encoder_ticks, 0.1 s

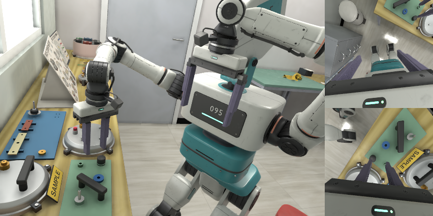R joints 121 45 -112 98 -68 88 142, 465 -233 888, 0 0 -100, 100 -6 0, 48. L joints 152 17 -102 89 -32 99 -109, 303 36 1103, 0 0 -100, 0 -100 0, 128. Torso joints 210. Base. Camera 839 306 1360, -72 -56 -42, -66 73 16
3427,2555,776,3160,1272,3054,3663,48,3772,2236,889,3066,1688,3173,810,128,210,0,0,2048

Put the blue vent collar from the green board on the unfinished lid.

3394,2485,797,3120,1271,3039,3598,48,3772,2237,889,3066,1688,3173,811,128,210,0,0,2048
